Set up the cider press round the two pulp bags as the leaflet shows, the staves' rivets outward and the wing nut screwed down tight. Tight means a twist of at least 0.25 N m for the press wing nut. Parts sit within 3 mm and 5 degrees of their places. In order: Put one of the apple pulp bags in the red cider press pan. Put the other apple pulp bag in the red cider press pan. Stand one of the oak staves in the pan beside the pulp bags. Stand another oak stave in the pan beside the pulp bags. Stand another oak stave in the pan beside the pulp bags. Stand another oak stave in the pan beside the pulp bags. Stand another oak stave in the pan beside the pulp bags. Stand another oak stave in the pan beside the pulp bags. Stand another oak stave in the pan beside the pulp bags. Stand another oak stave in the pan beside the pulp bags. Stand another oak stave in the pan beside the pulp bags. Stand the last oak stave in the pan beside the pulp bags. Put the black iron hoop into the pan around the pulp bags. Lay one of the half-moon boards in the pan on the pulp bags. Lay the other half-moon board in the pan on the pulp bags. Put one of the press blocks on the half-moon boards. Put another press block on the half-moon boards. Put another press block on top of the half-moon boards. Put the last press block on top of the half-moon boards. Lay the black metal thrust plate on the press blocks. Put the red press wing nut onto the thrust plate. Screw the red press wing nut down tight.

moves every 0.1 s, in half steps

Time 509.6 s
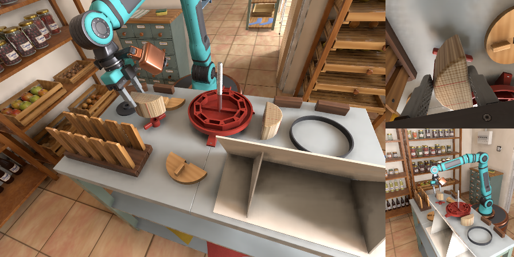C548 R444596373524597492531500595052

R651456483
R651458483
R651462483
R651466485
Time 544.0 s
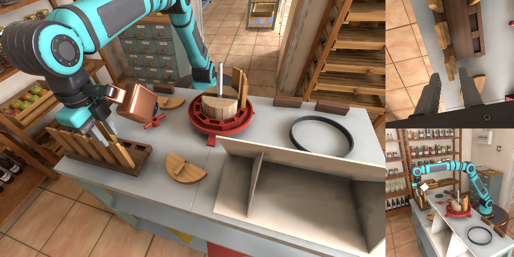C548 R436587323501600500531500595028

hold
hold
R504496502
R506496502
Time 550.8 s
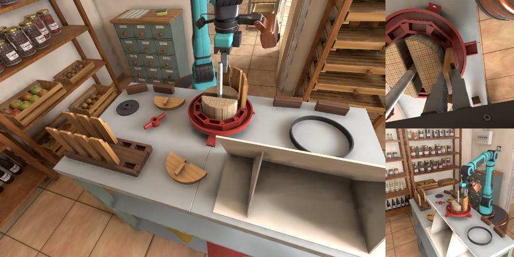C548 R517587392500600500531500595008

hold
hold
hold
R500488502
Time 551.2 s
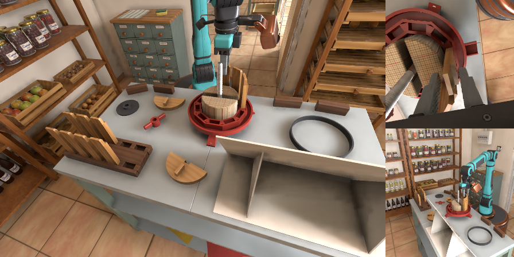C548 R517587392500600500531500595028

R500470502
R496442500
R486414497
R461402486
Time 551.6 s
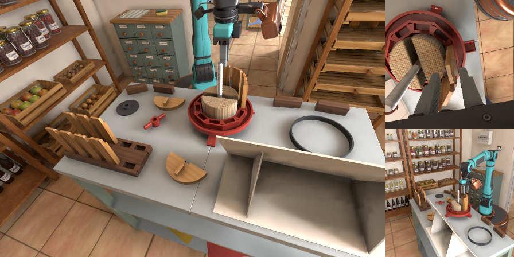C548 R517580392500600500531500595028

R424406470
R389430454
R362456444
R352482439
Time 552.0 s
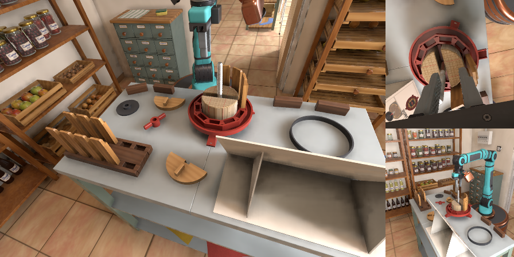C548 R498567384500600500531500595028

R346500437
R346512437
R346522439
R348528439
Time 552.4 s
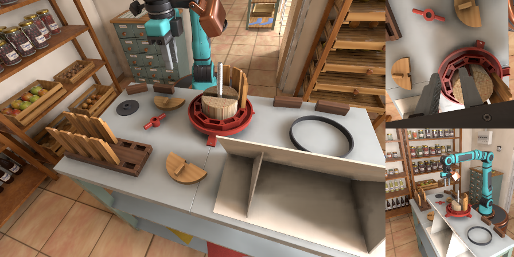C548 R473569373501600500531500595028

R350532439
R350534439
R350536439
R350538439
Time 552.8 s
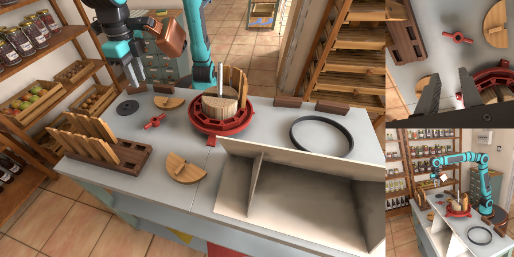C548 R448574362501600500531500595028

R350540439
R354544441
R358546442
R381546451
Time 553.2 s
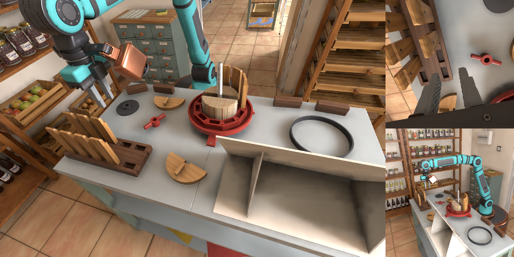C548 R424582352500600500531500595028

R412542465
R449532481
R476516493
R492504498
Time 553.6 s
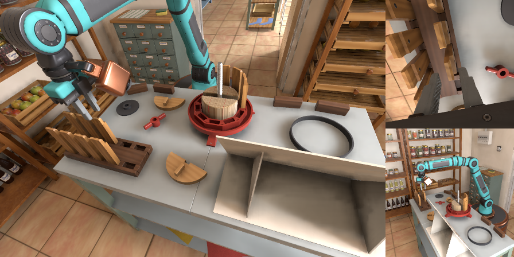C548 R415587348500600500531500595028

hold
hold
hold
hold
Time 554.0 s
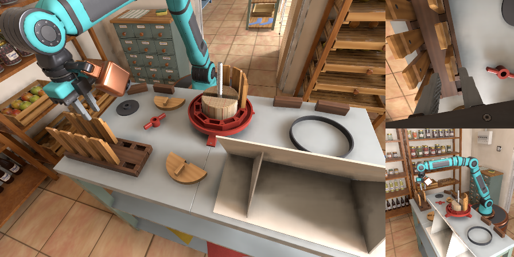C548 R414587348500600500531500595028

hold
R504496502
hold
hold
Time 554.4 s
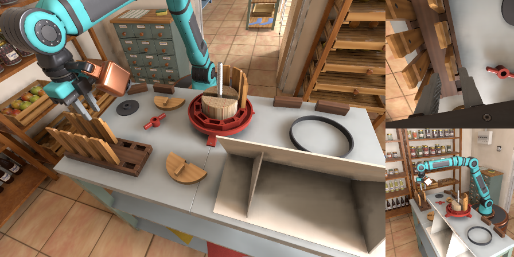C548 R415587348500600500531500595028

hold
hold
R502516504
R500534504
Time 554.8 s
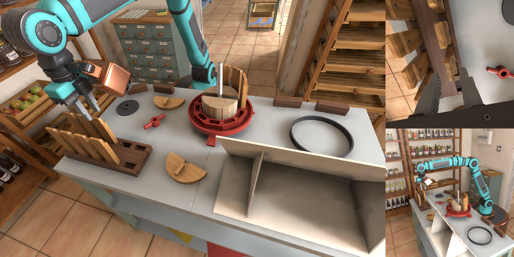C548 R415588348500600500531500595028

R500546502
R500540502
R502524502
R502510504500498500472
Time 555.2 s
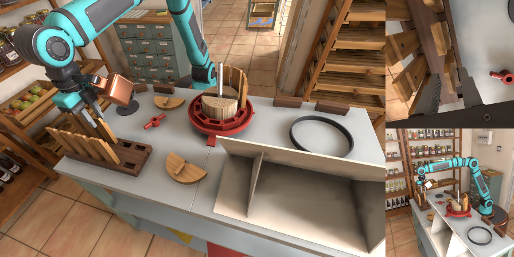C548 R415595348500600500531500595026

hold
R502498502
hold
R502494502
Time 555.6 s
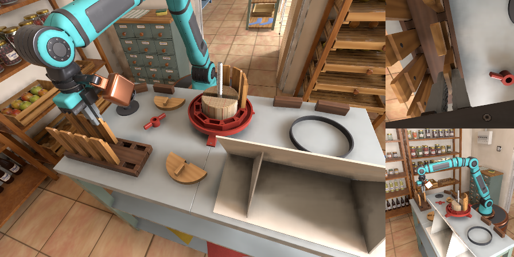C548 R415595348500600500530500595008

R502480502
R504460502
R510428507
R523404517500496500500
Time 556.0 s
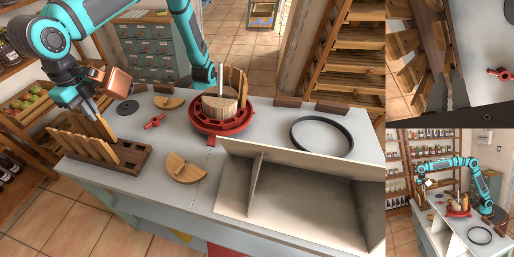C548 R415589348500600500530500595008

R552394533500490500500
R579402549500484500500
R606424564500480500500
R619444575500476500500
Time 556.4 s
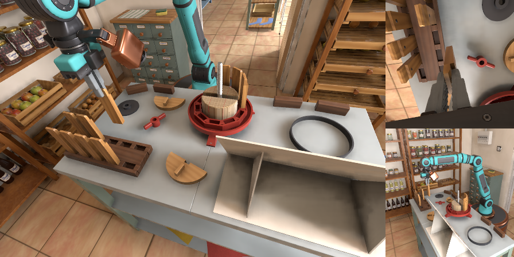C548 R428573357499600500521500598008

R627464579500474500500
R629476581500474500500
R629488581500474498500
R629494581500474498500
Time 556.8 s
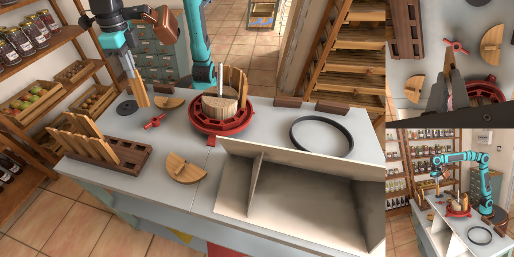C548 R449570370499600499506501600008

R629500581500474498500
R631502578500474498500
R633506578502474498500
R635508576502474498500
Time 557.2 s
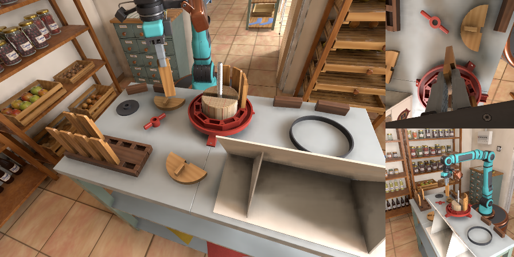C548 R471571383500600500491500600008

R637510572502474500500
R636512566500474500500
R635518554500474498500
R629522538500476498500
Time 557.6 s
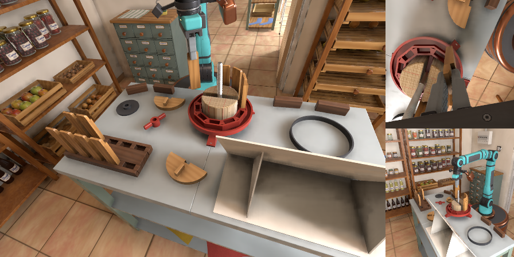C548 R494574394499600500476500597008

R601524512500482498500
R568522494500488498500
R533514486
R514506491
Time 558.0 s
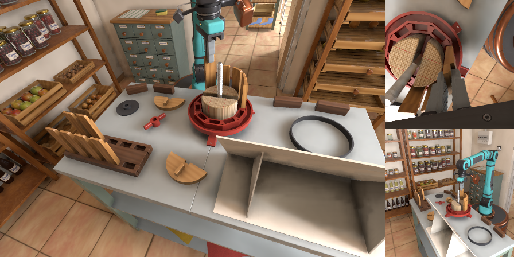C548 R505577393500600500469500595008

hold
hold
hold
hold
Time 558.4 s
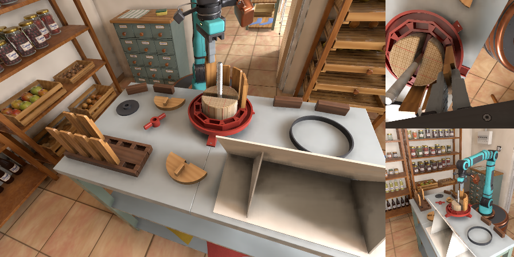C548 R505577393500600500469500595008

hold
hold
R498498500
hold
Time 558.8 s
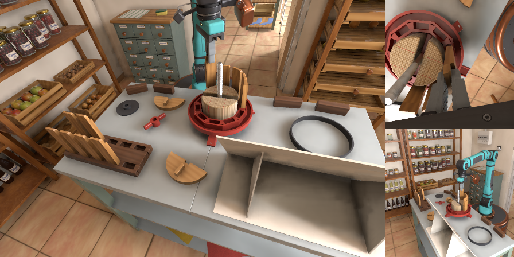C548 R505577393500600500469500595008

hold
hold
hold
R500510500
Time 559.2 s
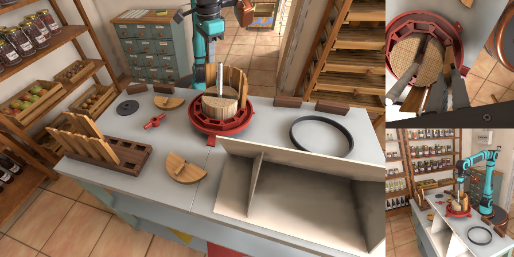C548 R505577393500600500469500595008

R502520500
R502528500
R502526500
R500528502
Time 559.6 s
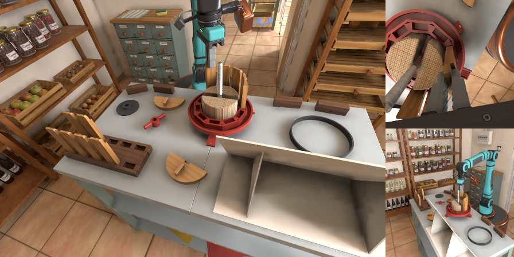C548 R505582392500600500469500595008

R500530502
R500530502
R500522502
R500514502
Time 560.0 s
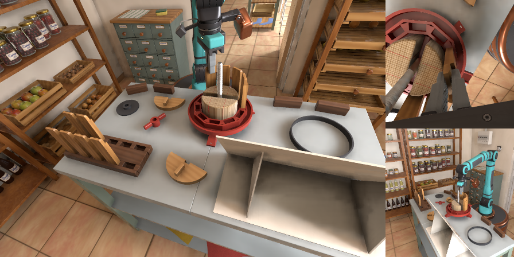C548 R505587392500600500469500595008

hold
hold
hold
R500504502502500500520
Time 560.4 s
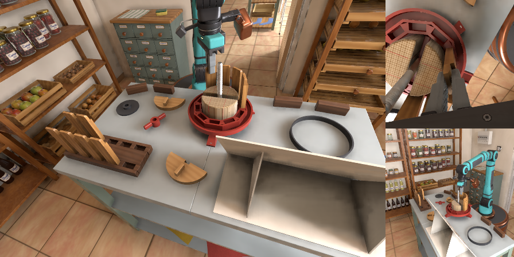C548 R505587392500600499469500595008

hold
hold
hold
R500502502
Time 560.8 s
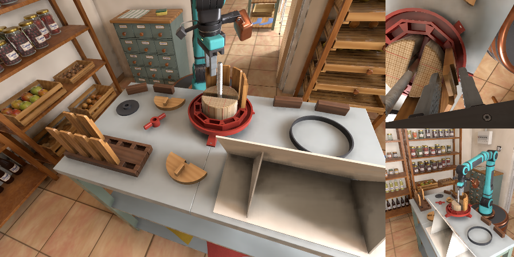C548 R505588392500600500469500595028

hold
R500486502
R500470502
R496442498
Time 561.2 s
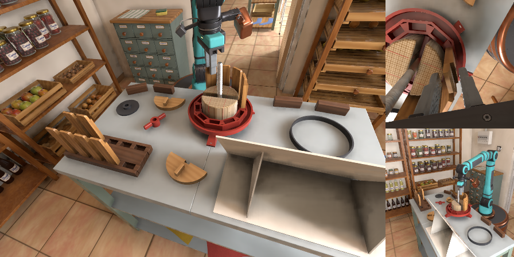C548 R505585392500600500469500595028

R490414493500502500500
R469398478500508500500
R439400454500514500500
R408420431500520500500
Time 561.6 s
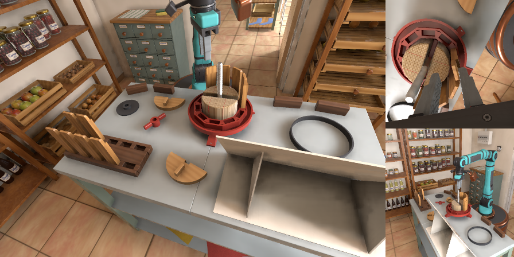C548 R501571389500600500472500596028

R387446415500524500500
R376472407500526502500
R372490405498528502500
R370504404498528502500
